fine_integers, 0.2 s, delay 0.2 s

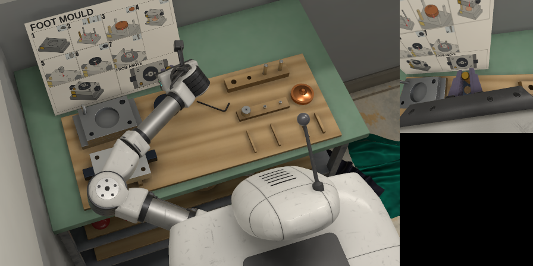R 821 46 158, 70 13 -71, 18 -98 0, 15. Base. Camera -196 278 1684, 46 -15 -88, -30 -95 1
82061,4604,15821,-28294,-2636,-11762,1514,0,0,0

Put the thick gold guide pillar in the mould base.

82569,16327,16026,-26813,-6242,-11142,0,1,1,1
